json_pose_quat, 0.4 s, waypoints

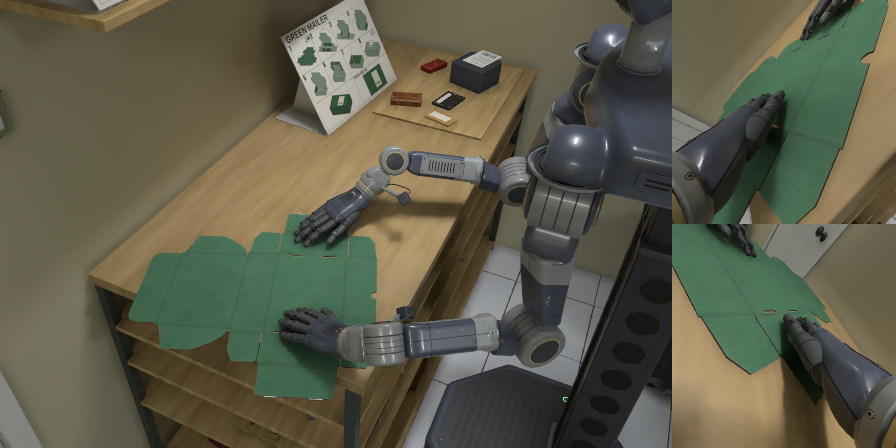R 544 39 785, 13 17 -98, 55 80 21, 31, tips 56 104 74, 27 144 95, 4 156 99, -18 146 96, -39 120 88. L 424 347 785, 20 -8 -98, -92 33 -22, 31, tips 56 -104 74, 27 -144 96, 5 -155 99, -18 -146 96, -39 -120 88. Base. Camera 71 1046 1762, 33 -70 -64, -90 -43 0
{"right": {"position": [0.544, 0.039, 0.785], "rotation": [0.038, 0.296, 0.949, 0.101], "gripper": 0.031, "thumb": [0.056, 0.104, 0.074], "index": [0.027, 0.144, 0.095], "middle": [0.004, 0.156, 0.099], "ring": [-0.018, 0.146, 0.096], "little": [-0.039, 0.120, 0.088]}, "left": {"position": [0.424, 0.347, 0.785], "rotation": [0.063, -0.571, 0.814, -0.090], "gripper": 0.031, "thumb": [0.056, -0.104, 0.074], "index": [0.027, -0.144, 0.096], "middle": [0.005, -0.155, 0.099], "ring": [-0.018, -0.146, 0.096], "little": [-0.039, -0.120, 0.088]}, "base": [0.000, 0.000, 0.000]}

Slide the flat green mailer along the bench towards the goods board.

{"right": {"position": [0.542, 0.038, 0.776], "rotation": [0.035, 0.297, 0.950, 0.095], "gripper": 0.029, "index": [0.027, 0.144, 0.097], "middle": [0.004, 0.152, 0.103], "ring": [-0.018, 0.144, 0.098], "little": [-0.039, 0.123, 0.085]}, "left": {"position": [0.423, 0.347, 0.777], "rotation": [0.060, -0.571, 0.814, -0.087], "gripper": 0.028, "thumb": [0.055, -0.104, 0.074], "index": [0.027, -0.143, 0.097], "middle": [0.004, -0.152, 0.104], "ring": [-0.018, -0.145, 0.097], "little": [-0.039, -0.123, 0.085]}}
